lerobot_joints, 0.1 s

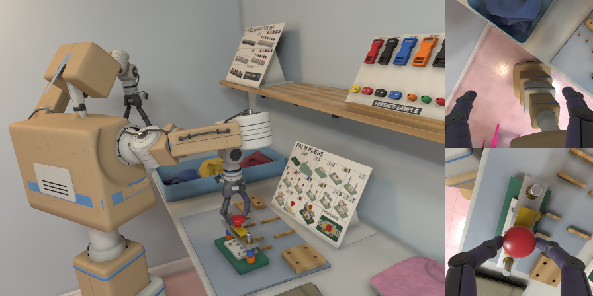R joints 123 74 -130 137 -78 -1 167, 242 -399 913, 0 0 -100, 96 -29 0, 43, tips 0 -29 146, 0 30 146. L joints 140 12 -112 88 -83 48 -110, 377 159 1160, 0 0 -100, 0 -100 0, 126, tips 0 75 146, 0 -74 147. Torso joints 512. Base. Camera -624 -977 1497, 78 55 -30, 54 -83 -10
{"right_j1.pos": 122.7, "right_j2.pos": 73.9, "right_j3.pos": -129.5, "right_j4.pos": 137.5, "right_j5.pos": -77.6, "right_j6.pos": -1.0, "right_j7.pos": 167.3, "right_grip.pos": 34, "right_thumb_x.pos": 0.0, "right_thumb_y.pos": -29.4, "right_thumb_z.pos": 145.6, "right_index_x.pos": 0.0, "right_index_y.pos": 29.7, "right_index_z.pos": 146.2, "left_j1.pos": 140.3, "left_j2.pos": 11.8, "left_j3.pos": -112.1, "left_j4.pos": 88.2, "left_j5.pos": -83.2, "left_j6.pos": 48.1, "left_j7.pos": -110.3, "left_grip.pos": 100, "left_thumb_x.pos": 0.0, "left_thumb_y.pos": 74.6, "left_thumb_z.pos": 146.0, "left_index_x.pos": 0.0, "left_index_y.pos": -74.0, "left_index_z.pos": 146.6, "t1.pos": 511.5, "forward.pos": 0.0, "left.pos": 0.0, "turn_left.pos": 0.0}

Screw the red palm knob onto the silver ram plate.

{"right_j1.pos": 122.6, "right_j2.pos": 74.0, "right_j3.pos": -129.6, "right_j4.pos": 137.4, "right_j5.pos": -77.5, "right_j6.pos": -1.0, "right_j7.pos": 166.9, "right_grip.pos": 22, "right_thumb_x.pos": 0.0, "right_thumb_y.pos": -25.9, "right_thumb_z.pos": 144.6, "right_index_x.pos": 0.0, "right_index_y.pos": 22.7, "right_index_z.pos": 144.7, "left_j1.pos": 140.3, "left_j2.pos": 11.8, "left_j3.pos": -112.1, "left_j4.pos": 88.2, "left_j5.pos": -83.2, "left_j6.pos": 48.1, "left_j7.pos": -110.3, "left_grip.pos": 100, "left_thumb_x.pos": 0.0, "left_thumb_y.pos": 74.6, "left_thumb_z.pos": 146.0, "left_index_x.pos": 0.0, "left_index_y.pos": -74.0, "left_index_z.pos": 146.6, "t1.pos": 511.5, "forward.pos": 0.0, "left.pos": 0.0, "turn_left.pos": 0.0}
